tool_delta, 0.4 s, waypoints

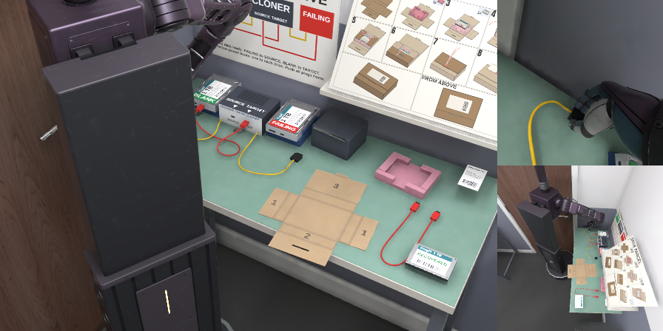R -280 1100 1473, 0 100 0, -75 0 66, 20, tips 13 25 104, 19 57 105, 5 57 105, -8 35 48, -18 34 43. Base. Camera 1138, -1 66 75, 100 1 0

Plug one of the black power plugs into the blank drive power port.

R452475463500501487485t501521492i499489497m500489496r500500500l500501500 B500500500
